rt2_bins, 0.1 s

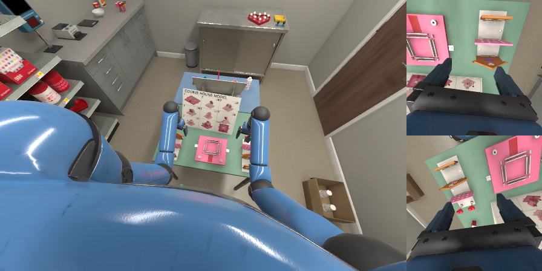R 522 -103 254, 0 0 -100, 0 100 0, 94. L 465 310 207, 0 0 -100, 0 100 0, 94. Base. Camera 92 18 953, 46 15 -87, 31 -95 0

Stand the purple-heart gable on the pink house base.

0 128 128 128 128 128 128 0 128 128 128 128 128 128 0 138 116 139
